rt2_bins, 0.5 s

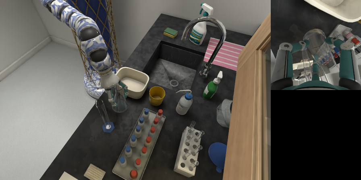R 918 -16 1006, 44 15 -89, 71 55 44, 54, tips 0 -28 144, 34 18 146, -34 18 146. Camera 1324 -68 1656, -54 20 -82, 33 94 1

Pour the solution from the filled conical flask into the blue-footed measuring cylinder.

0 147 129 178 84 118 186 185 128 127 128 128 129 128 129 129 127
